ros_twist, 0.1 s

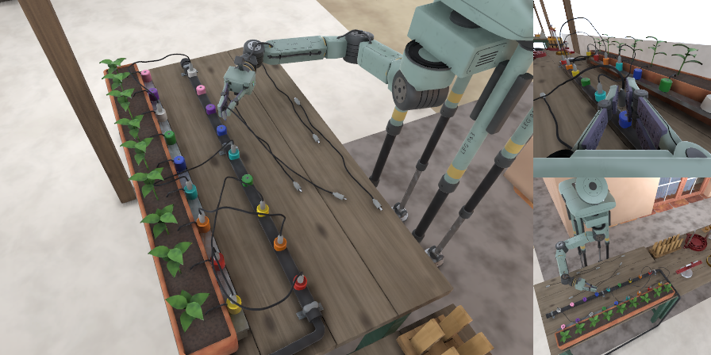R 690 -241 112, 67 74 -11, 74 -67 4, 11. Base. Camera 932 579 841, -26 -57 -78, -91 41 0

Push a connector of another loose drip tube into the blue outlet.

twist: {linear: {x: 0.024, y: -0.002, z: -0.012}, angular: {x: 0.07, y: -0.02, z: -0.04}}
gripper: {position: 0.000}
cmd_vel: {linear: {x: 0.000, y: 0.000}, angular: {z: 0.00}}
